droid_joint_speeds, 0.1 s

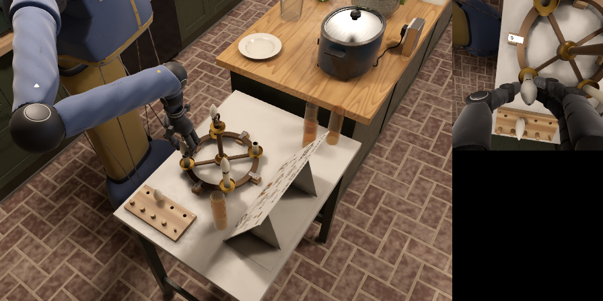R joints 84 51 -108 130 -75 -17 166, 524 -253 127, 0 0 -100, 100 1 0, 21, tips 0 -23 177, 15 20 178, -15 22 178. Torso joints 846. Base. Camera 1180 -1000 1255, -34 54 -77, 88 46 -7

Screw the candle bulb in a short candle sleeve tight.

[0.00, 0.00, 0.00, 0.00, 0.00, 0.00, 0.00, 0.96, 0.000, 0.000, 0.000, 0.000, 0.000, 0.000, 0.000, 0.000, 0.000, 0.000, 0.000, 0.000, 0.00]
